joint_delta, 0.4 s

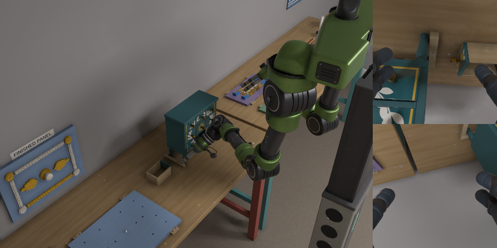R joints 23 -4 123 -17 -78 -97, 526 -385 289, 63 15 -76, 1 98 20, 96, tips 0 -57 145, 12 55 147, -12 56 146. L joints -32 8 79 -50 -87 -45, 570 63 109, 53 -1 -85, 2 100 1, 96, tips 0 57 145, 12 -56 146, -12 -56 146. Torso joints 837. Base. Camera -294 1188 1375, 49 -62 -61, -79 -61 -2

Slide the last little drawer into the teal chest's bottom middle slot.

R500500500500500500501t500500500i500500500m500499500 L494487518500493501511t500508500i500492500m500492500 B500500500
